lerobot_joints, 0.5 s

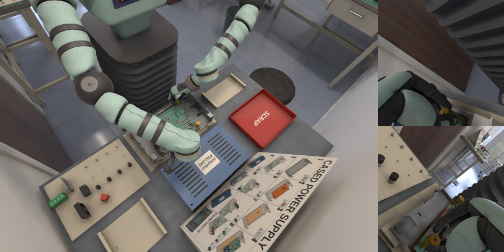R joints 62 26 -62 46 136 -140 -103, 469 -211 50, 0 0 -100, -99 -12 0, 20, tips 12 23 104, 17 55 105, 4 56 106. L joints 76 30 -99 92 124 -43 -54, 332 -23 48, 0 0 -100, 52 85 0, 7, tips 15 -30 104, 18 -48 105, 3 -50 105. Torso joints 323. Base. Camera 699 -352 731, -31 37 -88, 65 75 8
{"right_j1.pos": 61.9, "right_j2.pos": 26.3, "right_j3.pos": -61.6, "right_j4.pos": 46.1, "right_j5.pos": 135.6, "right_j6.pos": -140.0, "right_j7.pos": -103.2, "right_grip.pos": 25, "right_thumb_x.pos": 12.3, "right_thumb_y.pos": 23.1, "right_thumb_z.pos": 104.5, "right_index_x.pos": 17.4, "right_index_y.pos": 55.5, "right_index_z.pos": 105.3, "right_middle_x.pos": 3.8, "right_middle_y.pos": 55.7, "right_middle_z.pos": 105.6, "left_j1.pos": 75.9, "left_j2.pos": 29.6, "left_j3.pos": -99.3, "left_j4.pos": 92.1, "left_j5.pos": 124.1, "left_j6.pos": -42.8, "left_j7.pos": -53.7, "left_grip.pos": 9, "left_thumb_x.pos": 15.3, "left_thumb_y.pos": -29.5, "left_thumb_z.pos": 104.4, "left_index_x.pos": 18.3, "left_index_y.pos": -48.5, "left_index_z.pos": 105.2, "left_middle_x.pos": 2.9, "left_middle_y.pos": -49.8, "left_middle_z.pos": 105.1, "t1.pos": 322.6, "forward.pos": 0.0, "left.pos": 0.0, "turn_left.pos": 0.0}

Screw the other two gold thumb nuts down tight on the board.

{"right_j1.pos": 62.0, "right_j2.pos": 26.2, "right_j3.pos": -61.9, "right_j4.pos": 46.5, "right_j5.pos": 135.6, "right_j6.pos": -140.8, "right_j7.pos": -103.7, "right_grip.pos": 24, "right_thumb_x.pos": 11.7, "right_thumb_y.pos": 23.4, "right_thumb_z.pos": 104.5, "right_index_x.pos": 17.4, "right_index_y.pos": 55.5, "right_index_z.pos": 105.3, "right_middle_x.pos": 3.8, "right_middle_y.pos": 55.6, "right_middle_z.pos": 105.6, "left_j1.pos": 77.1, "left_j2.pos": 15.1, "left_j3.pos": -95.1, "left_j4.pos": 71.4, "left_j5.pos": 144.6, "left_j6.pos": -86.7, "left_j7.pos": -85.8, "left_grip.pos": 0, "left_thumb_x.pos": 11.0, "left_thumb_y.pos": -41.5, "left_thumb_z.pos": 100.1, "left_index_x.pos": 17.6, "left_index_y.pos": -38.7, "left_index_z.pos": 101.4, "left_middle_x.pos": 4.0, "left_middle_y.pos": -44.7, "left_middle_z.pos": 103.3, "t1.pos": 322.0, "forward.pos": 0.0, "left.pos": -0.1, "turn_left.pos": 0.0}
